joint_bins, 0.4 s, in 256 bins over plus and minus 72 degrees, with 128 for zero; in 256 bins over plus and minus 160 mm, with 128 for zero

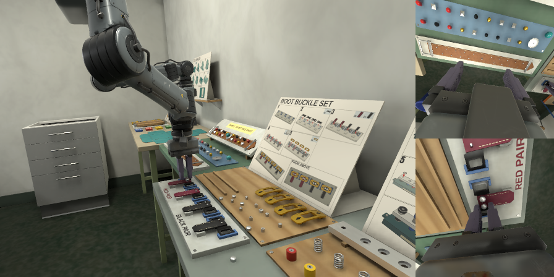R joints -4 25 -50 92 -33 -67 -5, 219 -102 839, 0 0 -100, -100 1 0, 18. L joints -13 -2 9 113 3 -100 -12, 350 303 1002, 0 0 -100, 0 -100 0, 94. Torso joints 674. Base. Camera 28 -943 1130, 31 93 -20, 94 -33 -7

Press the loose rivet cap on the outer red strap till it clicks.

127 127 133 130 123 125 129 48 128 128 128 128 128 128 128 255 128 128 128 128
